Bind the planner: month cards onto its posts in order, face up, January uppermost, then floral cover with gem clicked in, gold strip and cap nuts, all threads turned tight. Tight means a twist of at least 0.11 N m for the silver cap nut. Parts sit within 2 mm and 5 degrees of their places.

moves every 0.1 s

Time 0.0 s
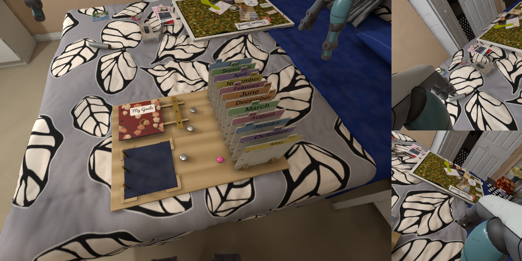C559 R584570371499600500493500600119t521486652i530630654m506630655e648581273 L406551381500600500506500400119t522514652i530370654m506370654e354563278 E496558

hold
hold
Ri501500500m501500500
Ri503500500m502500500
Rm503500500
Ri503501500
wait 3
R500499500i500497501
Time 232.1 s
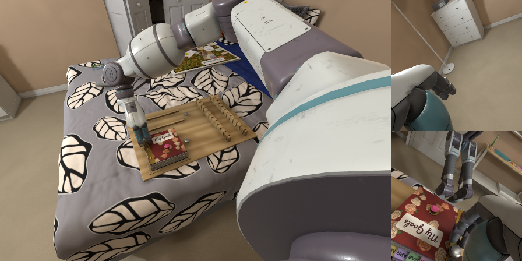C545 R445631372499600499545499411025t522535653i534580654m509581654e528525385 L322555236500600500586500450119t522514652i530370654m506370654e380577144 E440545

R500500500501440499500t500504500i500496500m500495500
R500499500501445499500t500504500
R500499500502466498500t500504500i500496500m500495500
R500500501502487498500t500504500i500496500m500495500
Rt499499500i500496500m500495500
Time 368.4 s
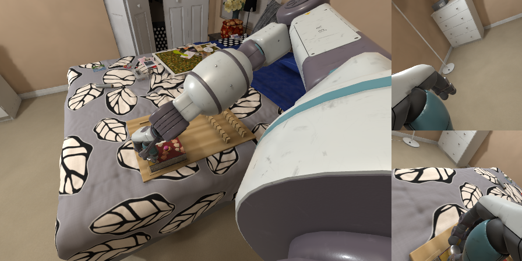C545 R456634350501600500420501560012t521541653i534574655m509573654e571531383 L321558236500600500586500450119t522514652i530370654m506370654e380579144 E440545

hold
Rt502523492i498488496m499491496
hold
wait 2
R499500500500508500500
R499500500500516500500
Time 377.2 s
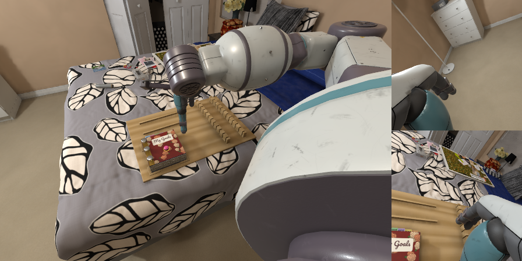C545 R491601371501600500508500600119t522486652i534629654m509631655e600543371 L321558236500600500586500450119t522514652i530370654m506370654e380579144 E440545

done
